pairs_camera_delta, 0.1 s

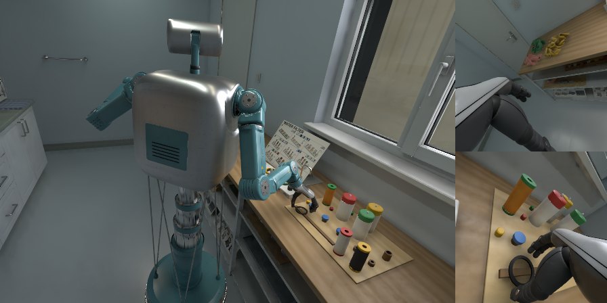R 361 269 1139, -9 90 43, 96 20 -22, 70, tips 15 4 124, 24 89 126, 7 90 125. L -486 -229 1451, -8 90 43, -38 37 -85, 96, tips 15 12 123, 21 -106 124, 4 -106 125. Base. Camera 741, 8 -90 -43

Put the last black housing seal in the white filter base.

R: position x=+1 y=+10 z=+5 rotation rx=-0.3 ry=+0.1 rz=-0.3 grip=+1 thumb thumb_x=+0 thumb_y=+0 thumb_z=+0 index index_x=+0 index_y=+0 index_z=+0 middle middle_x=+0 middle_y=+0 middle_z=+0 | L: position x=+0 y=+0 z=+0 | base forward=+0 left=+0 turn_left=+0.0
